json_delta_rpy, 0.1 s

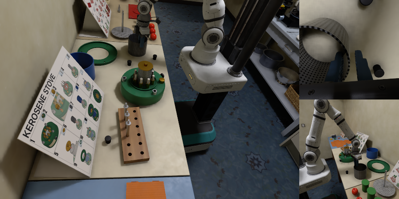R 414 -145 92, 0 0 -100, -10 100 0, 20. Base. Camera 683 846 722, -25 -63 -73, -96 23 13

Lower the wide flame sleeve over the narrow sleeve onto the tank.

{"arm": {"grip": 0.01}}
